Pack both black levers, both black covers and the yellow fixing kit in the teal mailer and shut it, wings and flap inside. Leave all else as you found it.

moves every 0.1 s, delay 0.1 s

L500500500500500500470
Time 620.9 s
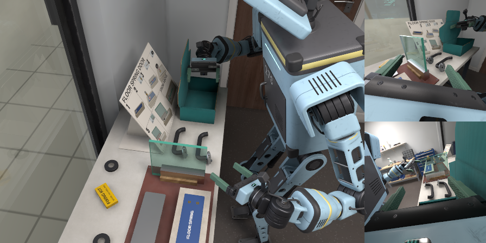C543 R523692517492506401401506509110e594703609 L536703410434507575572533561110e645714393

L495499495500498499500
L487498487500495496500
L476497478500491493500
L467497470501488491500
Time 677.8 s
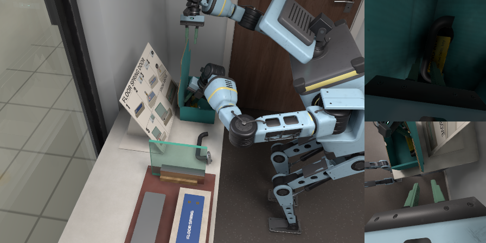C543 R511690590494593464401500515030e584670618 L509729529452587514586550487026e556696448

L510471494
L511467485500500498500
L511470474499500495500
L508480462498499493500
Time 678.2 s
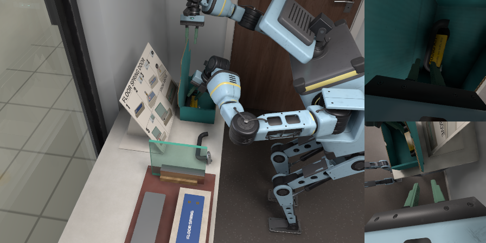C543 R511690590494593464401500515030e584670618 L513716524454587515587548487026e557689443

L506492453498499491500
L504500448498499488500
L503504447498500487500
L503506447498500485500
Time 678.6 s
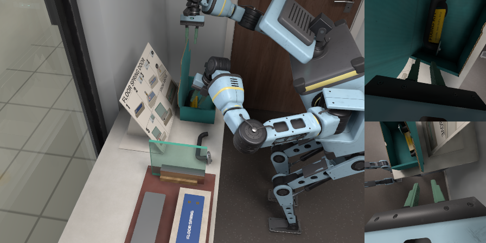C543 R511690589494593464401500515030e584670618 L516713504467594512593535487026e561689428

L504507447498499484500
L504504447498500484500
L503503449498500486500e513490475
L502508454498500488500e514491476
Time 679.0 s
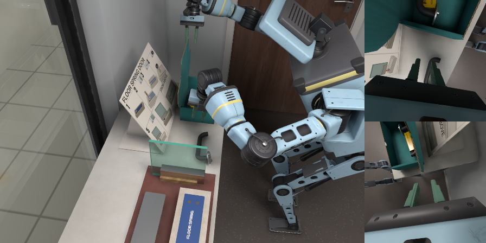C543 R511690590494593464401500515030e584670618 L518716481489599509598512486026e567688416

L502515462498500490500
L502521477
L500520490499500498500
L500512497
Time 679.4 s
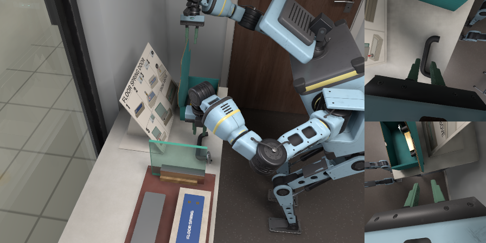C543 R511690589494593464401500515030e584670618 L519722467500600507599501486026e571690410

hold
hold
L500502500500500500520
L500512499500499500500
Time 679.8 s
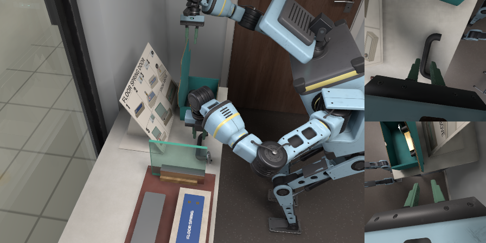C543 R511690590494593464401500515030e584670618 L519724467501600507599500486027e571691410

L500524498500497500500
L501529498
L501527498
L500522499500499500500
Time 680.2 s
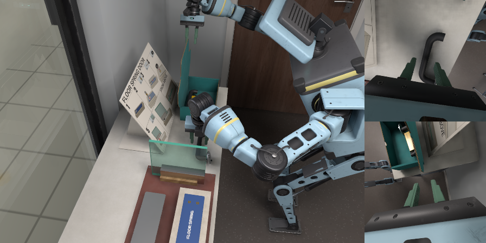C543 R511690590494593464401500515030e584670618 L519734466500600507599500489046e572695408

L500516501
L500508501
hold
L500500500
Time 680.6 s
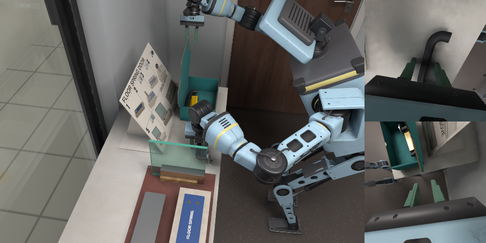C543 R511690590494593464401500515030e584670618 L519740466500600507599500489046e573697408

hold
L500500500500500500464
hold
hold
hold
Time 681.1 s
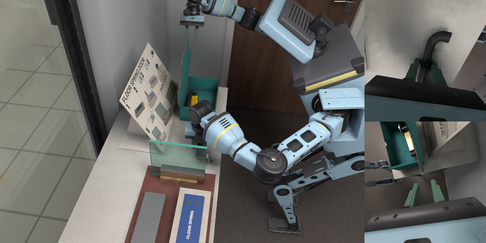C543 R511690590494593464401500515030e584670618 L519740466500600507599500489019e573697408

hold
hold
L500498500
L500489500
L500477501
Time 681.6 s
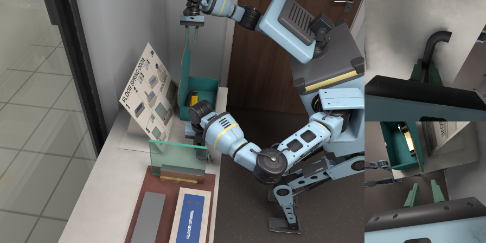C543 R511690590494593464401500515030e584670618 L519738466500600507599500489018e573696408

L501466509500501499500
L502460519501501499500
L504460531501501499500
L506465540501502499500e484477526
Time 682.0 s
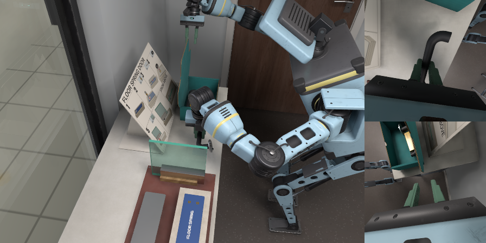C543 R511690590494593464401500515030e584670618 L520723474502600508599499488018e568691414

L507472546501503499500e485475528
L508478549502502499500e485481532
L509487551501503499500e485490536
L509493552501503500500e486494538
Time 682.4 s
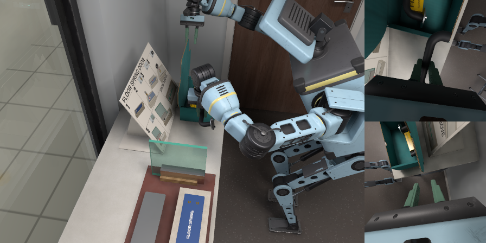C543 R511690590494593464401500515030e584670618 L523713495503599510599498484018e561682428

L509500553500503500500e488496540
L508501553500503500500
L507503553500504501500
L504501553500504501500
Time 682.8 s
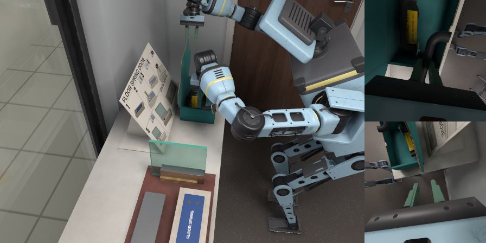C543 R511690590494593464401500515030e584670618 L526714518504600509598498479018e557681446

L501498551499504502500
L499499547499504502500
L498504535499503502500
L498508521499502501500
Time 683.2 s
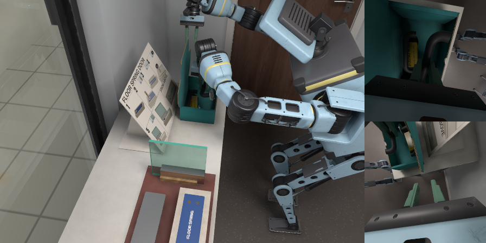C543 R511690590494593464401500515030e584670618 L526714538502600507597500474018e556679465

L499506509
hold
L500500500
hold
L500501500
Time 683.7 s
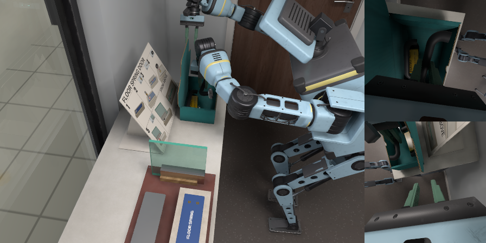C543 R511690590494593464401500515030e584670618 L526716540502600507596500473018e556680468

L501511500
L501523500
L501532499
L501536499
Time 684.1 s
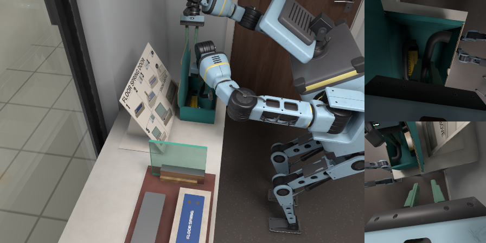C543 R511690590494593464401500515030e584670618 L526723540502600507596500473018e556685467

L501533499
L500525500
L500518500
L501513500
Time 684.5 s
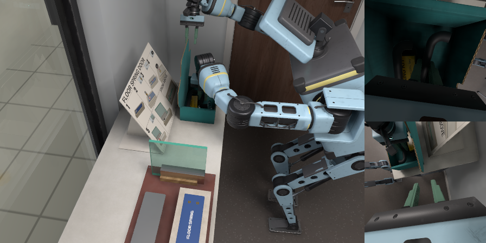C543 R511690590494593464401500515030e584670618 L526736540502600507596500473018e556691466

L501507500
hold
hold
L500500500500500500510
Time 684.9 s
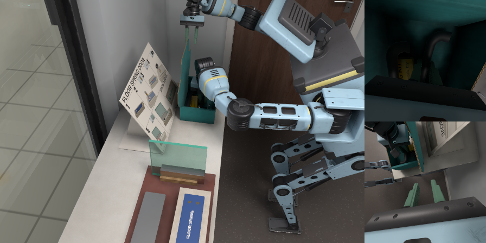C543 R511690590494593464401500515030e584670618 L526739540502600507596500473018e556692465

L500500500500500500508
hold
hold
L500499500
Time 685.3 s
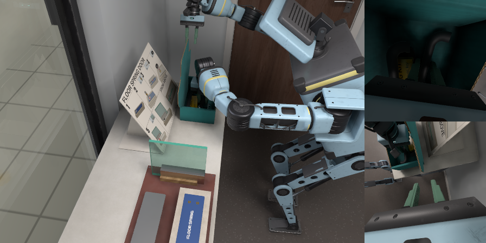C543 R511690590494593464401500515030e584670618 L526739540502600507596500473026e556692465

L500492500
L500484500
L499475499
L499469496
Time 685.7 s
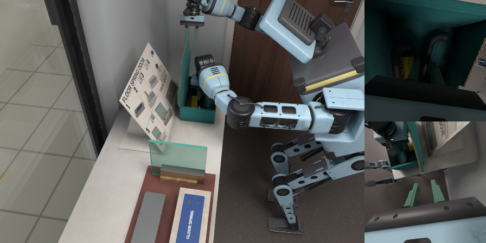C543 R511690590494593464401500515030e584670618 L526733540502600507596500473026e556689466

L498462487
L496459476
L494462467501499500500
L493466461
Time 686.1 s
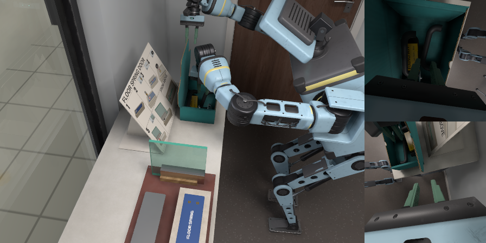C543 R511690590494593464401500515030e584670618 L525716531501600508596501474026e556681458

L492470457501499499500
Re500499500 L491472456502499499500e506480464
L490474456502498499500e508480464
L488474456502498499500e509483468
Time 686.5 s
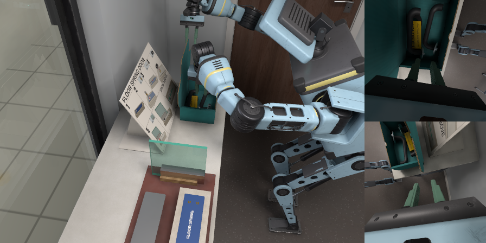C543 R511690590494593464401500515030e585670619 L521704512502599510597501476026e558674443

L486476457503498499500e509482473
L481476459504497498500e509485478
L473477463505496498500
L467479471505496498500
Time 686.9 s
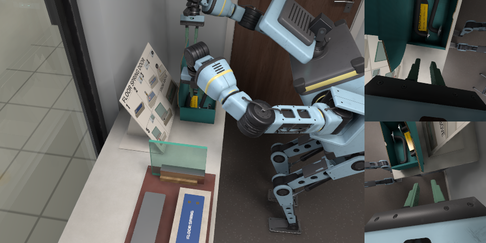C543 R511690589494593464401500515030e585670618 L513693494504599517598500480026e562668434

L464484482503496499500
L462488493502497500500
L469496502501498501500
L479504509
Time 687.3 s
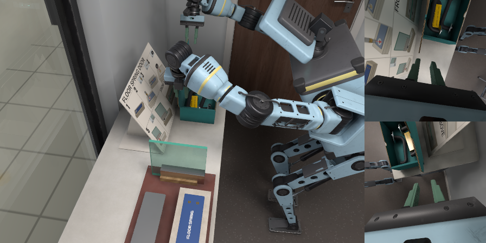C543 R511690590494593464401500515030e585670619 L499688489504598521599499484026e560664446

L489507510
hold
hold
R500500498 L500501501500499500504
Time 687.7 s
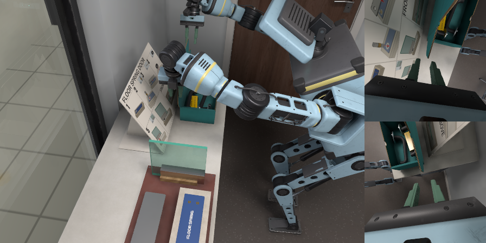C543 R511690590494593464401500515030e585670618 L496690492504598521599500484026e559664450

R499503493500501499500 L500505506499497499500
R498506487500502498500 L500511511499496498500
R498508484500503497500 L501513513500498498500
R498508484 L501511512500499498500
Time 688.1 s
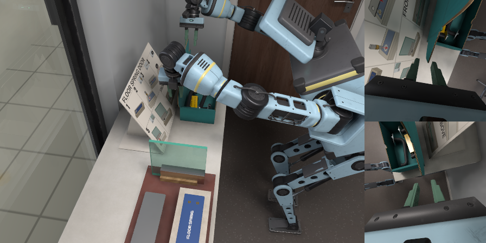C543 R510692585496593464402502518030e583671616 L496693495505598521599497488030e559666453

R498507486 L501506507
R499505490
R499503494
hold
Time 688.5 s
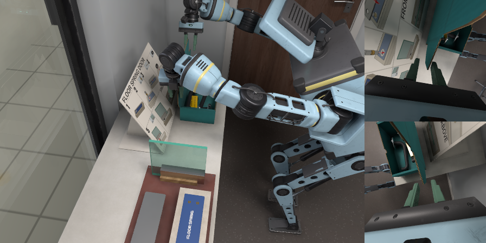C543 R510695580496593465402503518030e582672615 L496695497506598520599496489030e558667454

hold
hold
hold
R500500501499501499470 L500500500500500500470
hold
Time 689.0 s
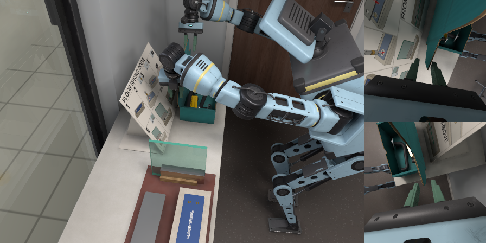C543 R510695580496593464402503519021e582672615 L496695497506598521599496489023e558667454

R500500500500500500500
hold
R501500499 L500500500500499500500
R503500499501504501500 L503500500500495501500
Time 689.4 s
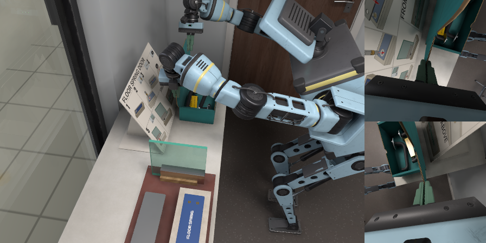C543 R510695580496593464402503519002e582672615 L496695497506598520599496489002e558667454

R506500498501509501500 L506500500500490502500
R509500497501514502500 L508500500500486502500
R511500496501517502500 L510500500500483503500
R512501495500518502500 L512501501500482503500
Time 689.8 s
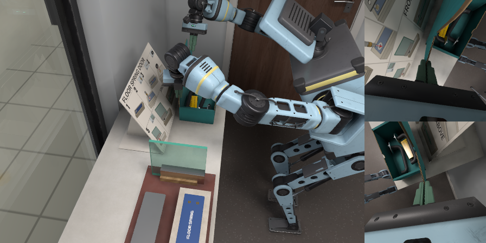C543 R514695579486593467407500537002e587675625 L500695497499598521600500508002e559668443

R512501495500518502500 L512501502501482502500
R511501494500518502500 L512501502501482502500
R510502494500519502500 L512501503501481502500
R510502493500519502500 L511501504501482502500
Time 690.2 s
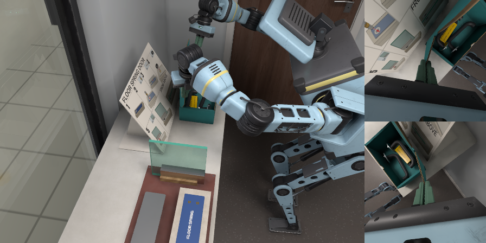C543 R519695577474592472421496561002e591677632 L505695498489597520594503535002e561669434

R509502493500518502500 L511502504501482502500
R508503493499518502500 L511502505501482502500
R507503492499519502500 L510502506502482503500e504494492
R507503492499519502500 L510502506502482503500e504494493
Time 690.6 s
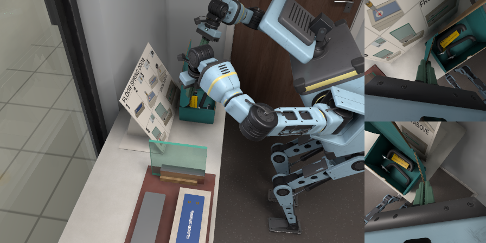C543 R523695574463591479440494580002e594677635 L510696499479596518580506560002e563668430

R506503492499519503500 L510503507502483502500
R506504491499519503500 L509503507502483502500
R505504491499519503500 L509503507502483502500
R504504491498518503500 L508503508503482502500
